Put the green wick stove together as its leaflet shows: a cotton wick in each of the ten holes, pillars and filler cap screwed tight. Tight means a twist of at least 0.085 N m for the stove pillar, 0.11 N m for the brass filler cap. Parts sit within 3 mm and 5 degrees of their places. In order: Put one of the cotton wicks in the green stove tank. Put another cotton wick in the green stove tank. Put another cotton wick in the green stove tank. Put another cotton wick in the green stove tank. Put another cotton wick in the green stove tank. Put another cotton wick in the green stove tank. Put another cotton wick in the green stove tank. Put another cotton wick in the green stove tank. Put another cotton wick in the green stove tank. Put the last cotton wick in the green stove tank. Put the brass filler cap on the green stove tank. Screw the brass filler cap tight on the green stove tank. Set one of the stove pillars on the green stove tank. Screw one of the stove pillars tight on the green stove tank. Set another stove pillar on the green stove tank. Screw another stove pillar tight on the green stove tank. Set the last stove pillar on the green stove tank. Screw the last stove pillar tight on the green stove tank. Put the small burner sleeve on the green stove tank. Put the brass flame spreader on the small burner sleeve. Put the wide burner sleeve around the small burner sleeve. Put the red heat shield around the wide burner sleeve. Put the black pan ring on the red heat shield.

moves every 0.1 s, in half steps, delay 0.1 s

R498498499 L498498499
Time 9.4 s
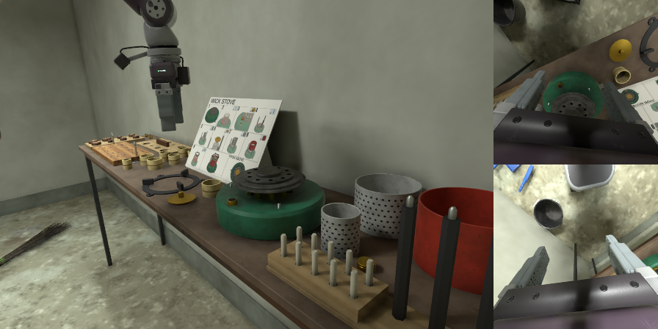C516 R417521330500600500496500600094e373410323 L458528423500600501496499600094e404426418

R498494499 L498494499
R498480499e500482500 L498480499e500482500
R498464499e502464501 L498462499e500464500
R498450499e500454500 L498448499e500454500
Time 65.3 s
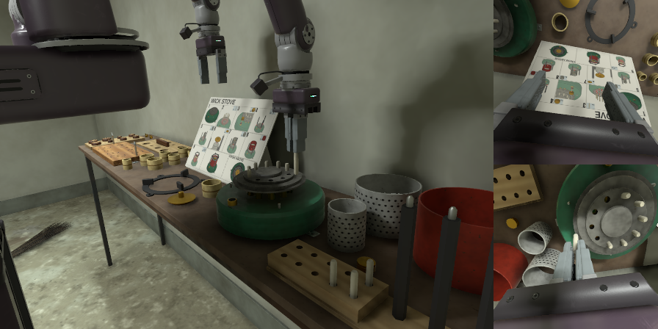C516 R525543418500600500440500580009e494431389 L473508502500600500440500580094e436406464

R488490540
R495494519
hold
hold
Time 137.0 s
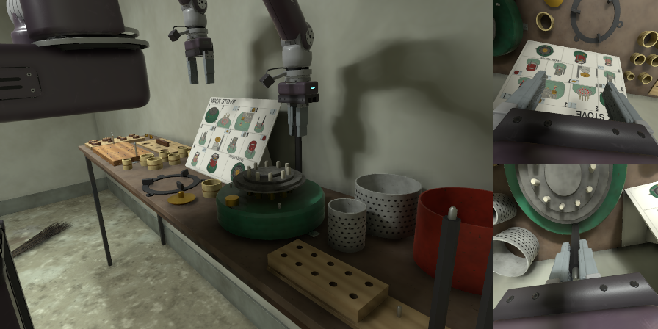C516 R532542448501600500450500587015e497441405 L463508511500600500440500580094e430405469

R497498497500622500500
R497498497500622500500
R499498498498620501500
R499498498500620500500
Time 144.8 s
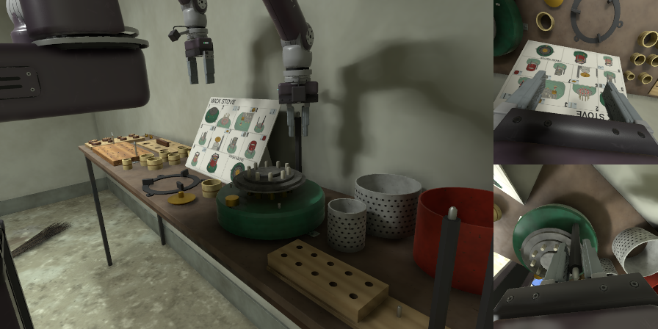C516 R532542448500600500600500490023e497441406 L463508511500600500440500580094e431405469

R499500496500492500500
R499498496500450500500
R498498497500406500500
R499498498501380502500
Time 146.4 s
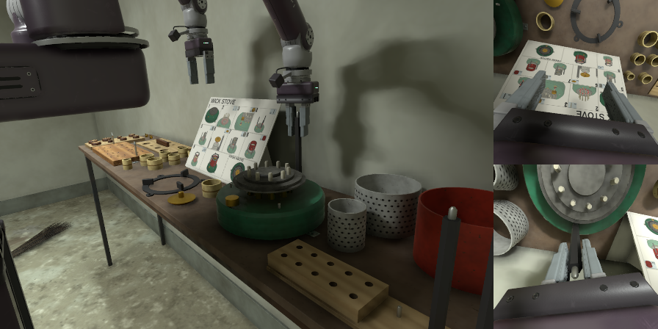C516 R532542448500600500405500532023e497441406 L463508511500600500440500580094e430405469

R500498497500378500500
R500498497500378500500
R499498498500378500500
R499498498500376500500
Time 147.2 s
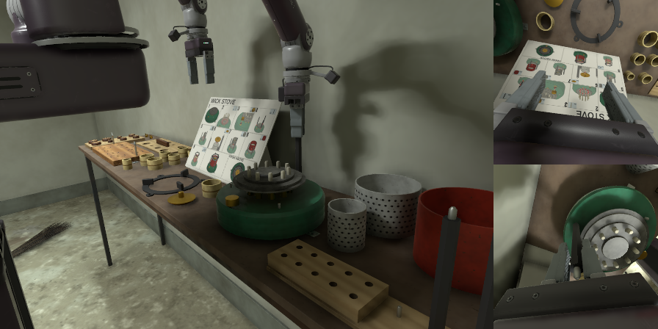C516 R532542448500600500490500401023e497442406 L463508511500600500440500580094e430405469

R499498498500420500500
R499498498500446500500
R497498497502470499477
R497498497502486499500
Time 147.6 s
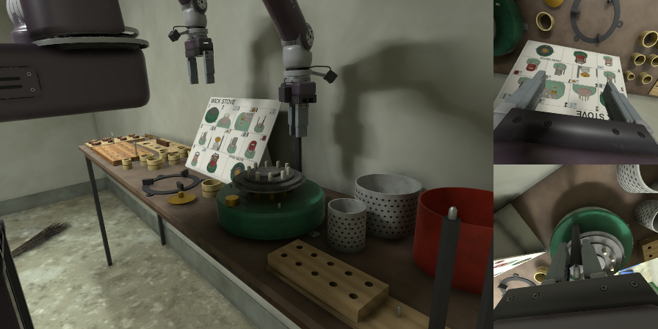C516 R532542448500600499541499409021e497441406 L463508511500600500440500580094e431405469

R499498498
R499498498500500500500
R499498498500508500500
R499498498500550500500
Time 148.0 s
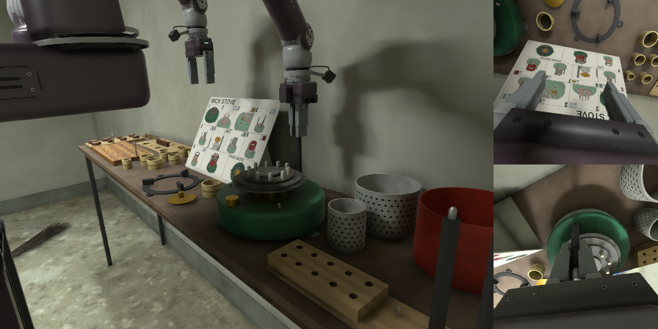C516 R532542448500600500544500410015e497441406 L463508511500600500440500580094e431405469

R499498498500594500500
R499498498500616500500
R499498498500620500500
R499498498500622500500
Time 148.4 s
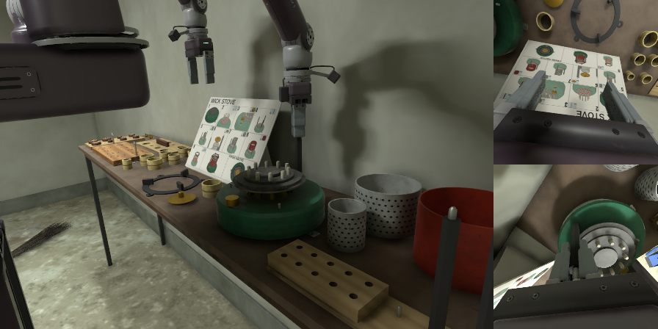C516 R532542448500600500490500400015e497441406 L463508511500600500440500580094e430405469

R497498500500620500500
R497498500500622500500
R499498498500622500500
R499498498500622500500
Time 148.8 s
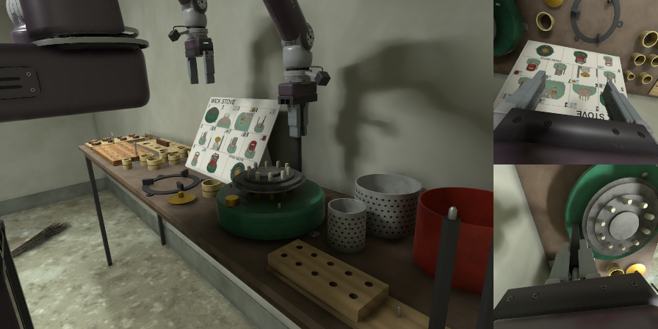C516 R532542448500600500412500453015e497441406 L463508511500600500440500580094e431405469

R499498498500622500500
R499498498500620500500
R499498498500622500500
R499498498500622500500
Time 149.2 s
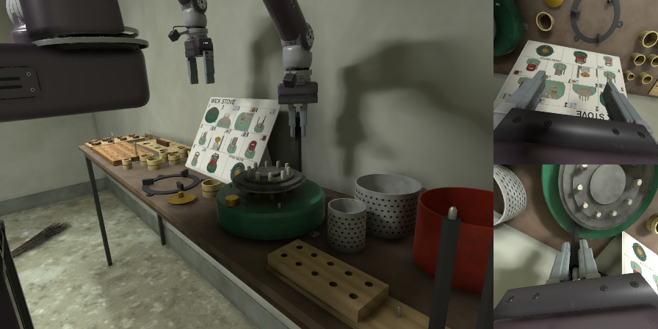C516 R532542448500600500404500528015e497441406 L463508511500600500440500580094e431405469

R499498498498622501500
R499498498498620501500
R499498498500620500500
R499498498500622500500
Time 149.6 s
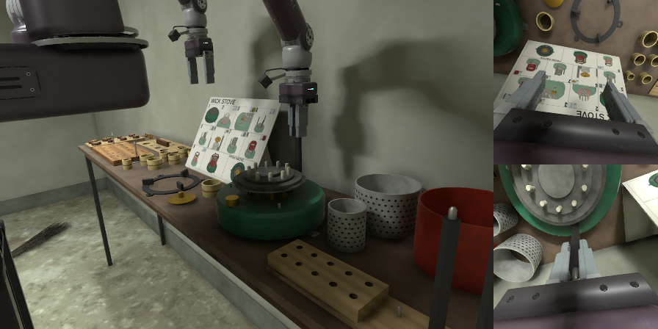C516 R532542448500600500470500595015e497441406 L463508511500600500440500580094e431405469

R499498498500622500500
R499498498500620500500
R499498498500622500500
R499498498500620500500
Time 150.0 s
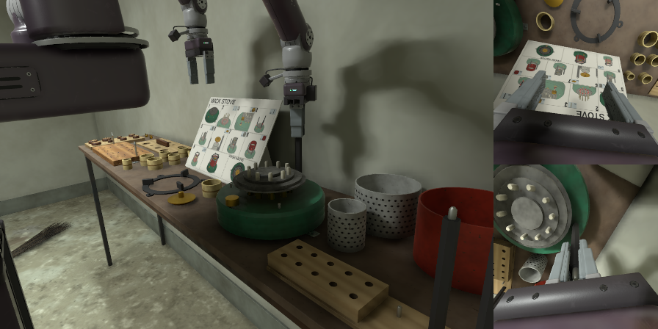C516 R532542448500600500545500589015e497441406 L463508511500600500440500580094e431405469

R499498498500620500500
R499498498500622500500
R499498498500614500500
R499498498500574500500
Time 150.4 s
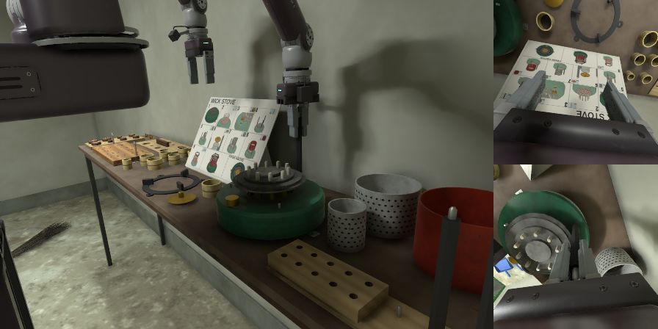C516 R532542448500600500597500523015e497441406 L463508511500600500440500580094e431405469

hold
hold
hold
R499498498500504500511
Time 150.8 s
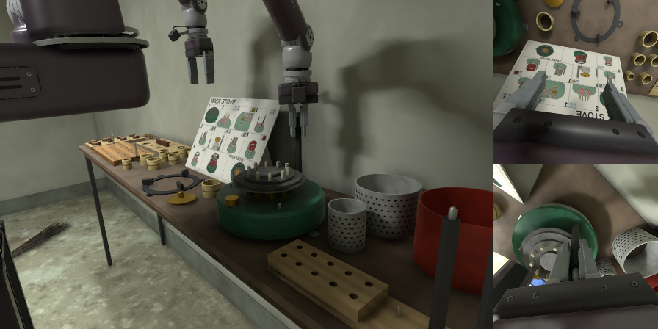C516 R532542448500600500600500492015e497441406 L463508511500600500440500580094e430405469

hold
hold
hold
R499482496500500500500
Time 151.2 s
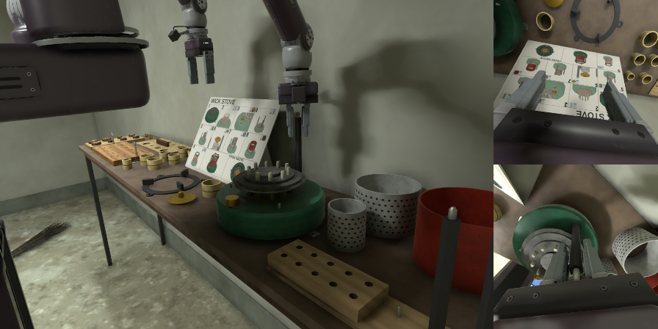C516 R532542448500600500600500490026e497441406 L463508511500600500440500580094e430405469

R499452496
R500426490500494500500
R502412478500484500500e487446472 Le503502500
R508428453500474500500
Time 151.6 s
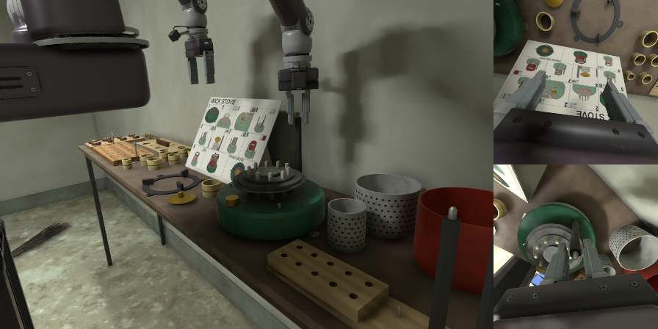C516 R532532447501600500600499493026e496435404 L463508512500600500440500580094e430405469

R516462418498468501500
R523496394498466501500
R526508385498466501500
R523510384498468501500
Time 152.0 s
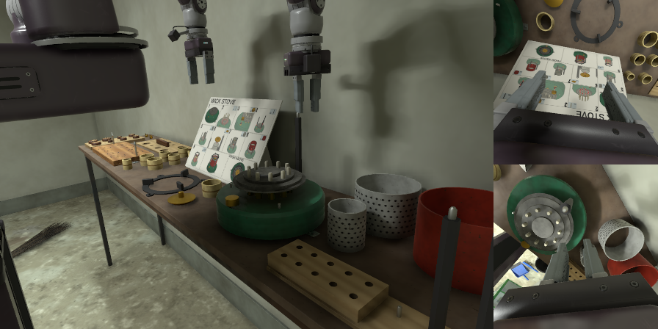C516 R535526431501600501599499516026e496425394 L463508511500600500440500580094e431405469

R523510384498468501500
R523512384498466501500
R521512386498466501500
R521512386500468500503
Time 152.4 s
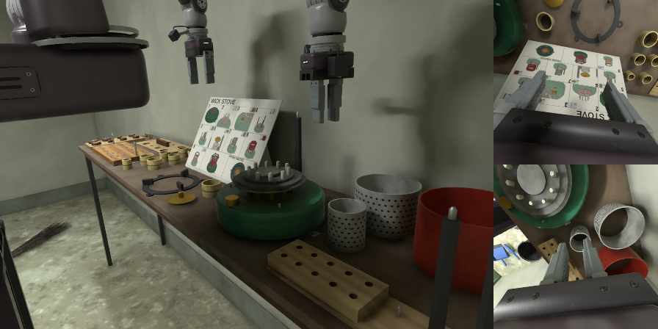C516 R541529404500600501591500541026e500420379 L463508511500600500440500580094e431405469

R524512386499468498500
R523512384497468500500
R523512384497466500500
R522512387499466498500
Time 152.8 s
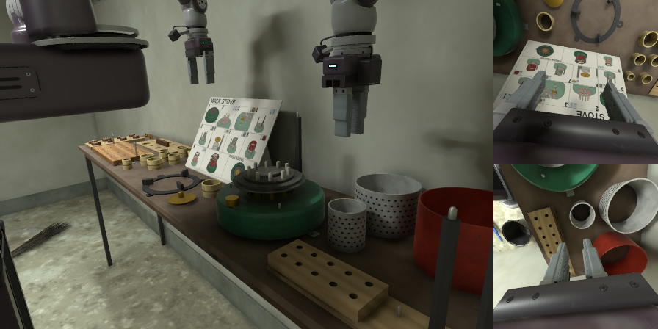C516 R545531384500600501581500559026e503420370 L463508511500600500440500580094e431405469

R524512386499466498500
R522512387497468500500
R522512387497468500500
R523512384497468500500
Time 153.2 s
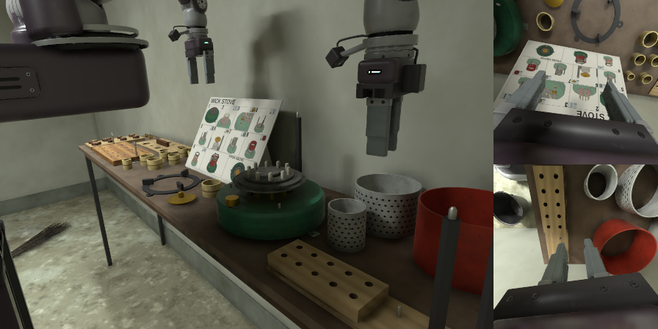C516 R551534358500600501562499578029e508422354 L463508511500600500440500580094e431405469

R522510387499468498500
R522510393499468498500
R518510404497472500500
R514508428497480500500
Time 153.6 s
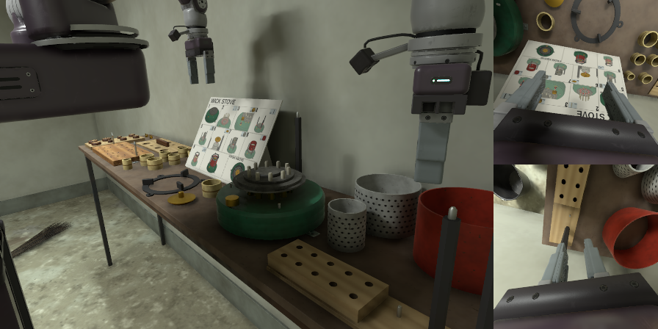C516 R555536336500600501544499590029e511426342 L463508511500600500440500580094e431405469

R508502455499488498500
R502500478499494498500
hold
hold
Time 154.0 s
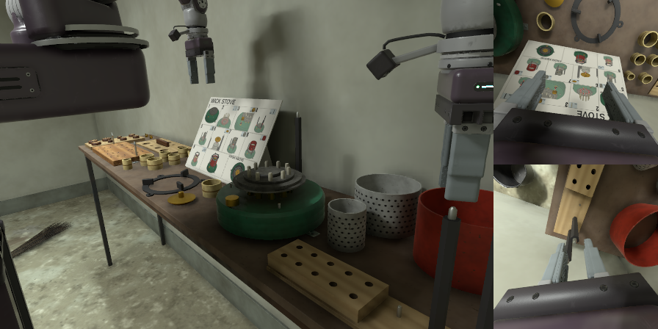C516 R557537330500600500539499592029e512427339 L463508511500600500440500580094e431405469

hold
hold
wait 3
R496496501
hold
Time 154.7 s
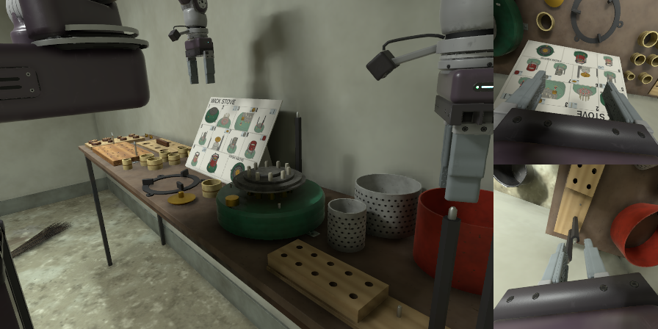C516 R557537330500600500539500592029e512427339 L463508511500600500440500580094e431405469

R498498501
hold
R497502500
R496522498500504500500
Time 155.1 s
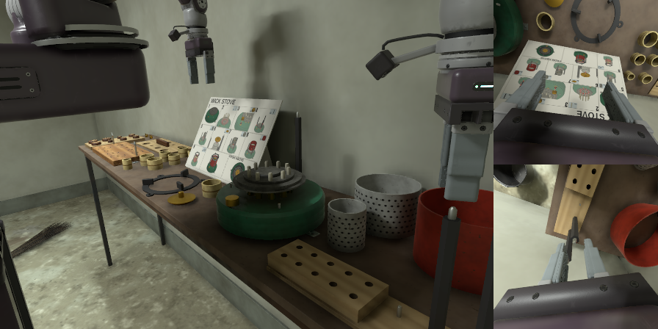C516 R557537330500600500539500592029e512427339 L463508511500600500440500580094e431405469

R496546498500506500500
R499564498500506500500
R499568498
R499562498
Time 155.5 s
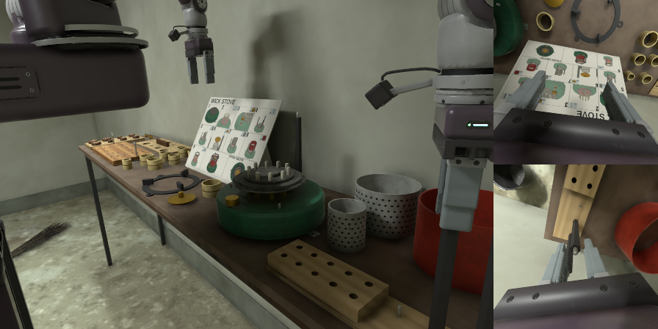C516 R557547330500600500542500591029e515433338 L463508511500600500440500580094e431405469

R497550500
R497526500
R497508500500500500471
hold
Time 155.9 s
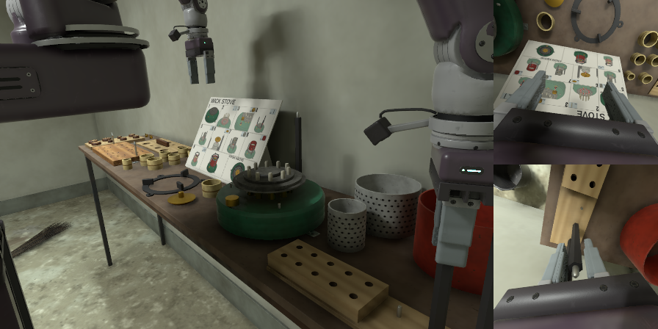C516 R557556330500600500542500591027e518441337 L463508511500600500440500580094e431405469

hold
hold
R497492500
R497468500
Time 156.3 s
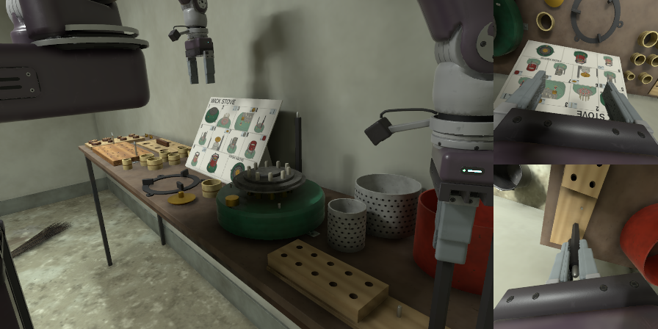C516 R557556330499600500542500591015e518441337 L463508511500600500440500580094e431405469

R498438501
R497408503500494500500
R494396505500484500500
R482404525500468500500
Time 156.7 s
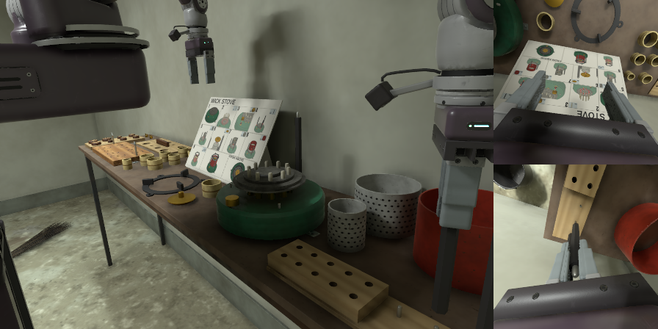C516 R557543330500600500539500592015e515433338 L463508511500600500440500580094e431405469

R466428547500456500500
R452456572501450502500
R442474587501448502500
R437484594501450502500
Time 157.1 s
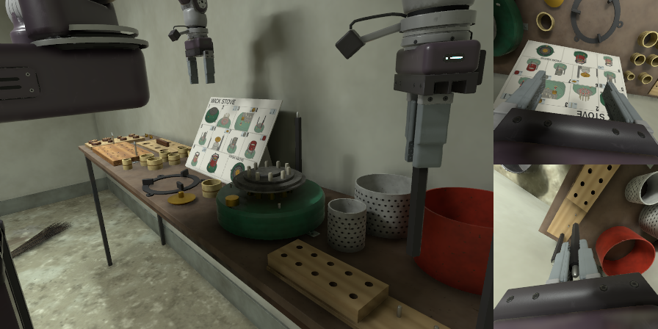C516 R548530344501600500505500600015e505418347 L463508511500600500440500580094e431406469

R437486594501452502500
R435488595501450502500e459482551 Le502500499
R437488594501450502500
R435488595501450502500
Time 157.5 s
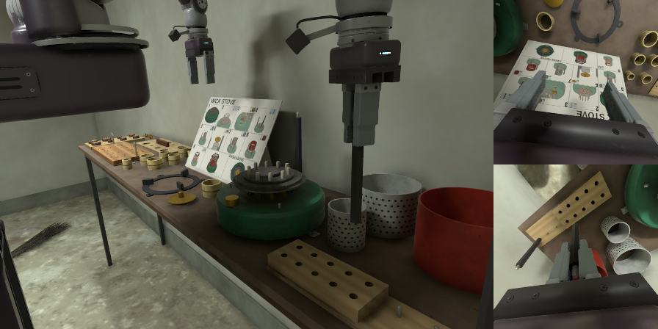C516 R536527364501600499470501595015e496413358 L463508511500600500440500580094e431405469

R437488594501450502500
R437488594501450502500
R437488594501450502500
R437488594503452503500
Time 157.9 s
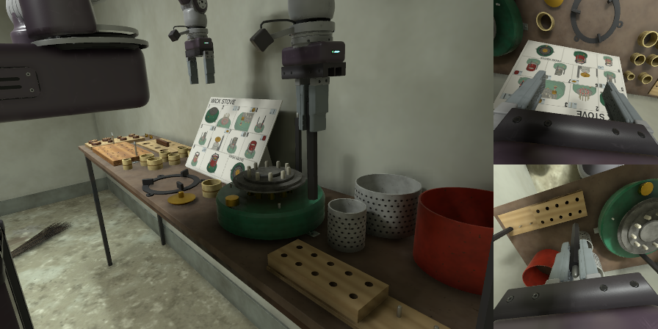C516 R523525383501600499439502579015e488410368 L463508511500600500440500580094e431405469

R439488593503452503500
R438486596503450500500
R437486594503450500500
R436488592503452503500
